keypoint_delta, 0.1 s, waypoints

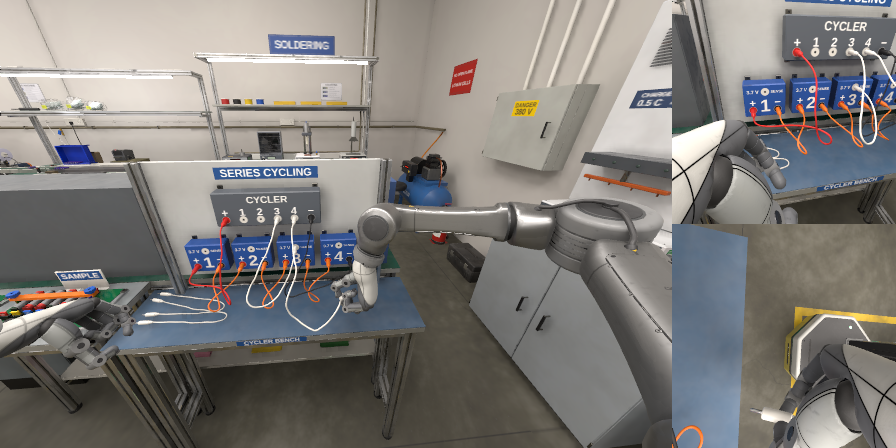R 5 413 418, -71 66 25, 51 73 -46, 0, tips 18 41 120, 19 61 123, 7 49 68, -11 46 60. L -390 376 274, 57 82 10, 17 0 -98, 11, tips 17 -31 122, 18 -70 123, 7 -47 80, -11 -43 71. Base. Camera 1338, 0 44 90, 100 0 0

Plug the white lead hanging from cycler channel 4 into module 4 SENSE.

R495473537521521504527518509t503527487i506473481m500499500r500499501 L500501500499500504501500495t500500500i500500500m500500500r500500499 B500500500
